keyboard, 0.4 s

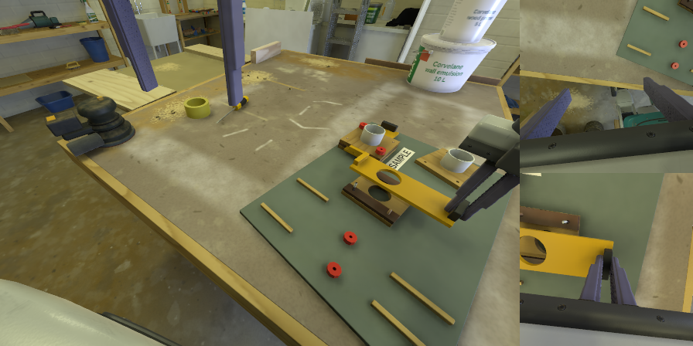R 383 322 237, 0 100 0, 63 0 -78, 13. L -98 110 286, 0 100 0, 94 0 -33, 128. Base. Camera 1299, 0 69 72, 100 0 0

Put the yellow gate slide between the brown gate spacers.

R> d1 f28 x13
